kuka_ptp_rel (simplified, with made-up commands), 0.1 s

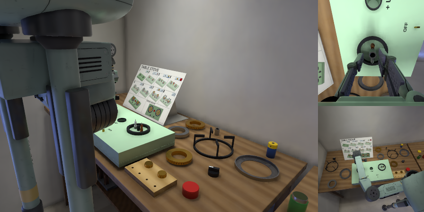R joints -95 103 83 97 77 95 99, 591 368 134, 1 1 -100, -98 20 0, 37. Torso joints 618. Base. Camera -72 -451 445, 76 57 -31, 61 -79 3

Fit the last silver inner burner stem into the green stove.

PTP_REL {A1 1.69, A2 0.87, A3 -0.71, A4 0.58, A5 -1.03, A6 0.41, A7 -2.53}
